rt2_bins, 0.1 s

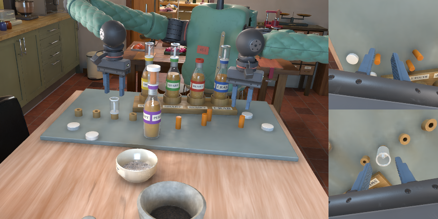R 803 -194 1050, 0 0 -100, 0 -100 0, 51. L 722 250 1056, 0 0 -100, 0 -100 0, 36. Base. Camera 1735 362 1449, -86 -33 -40, -38 93 4

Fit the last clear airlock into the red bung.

0 128 128 122 128 128 128 137 122 129 132 128 128 128 172 128 128 128
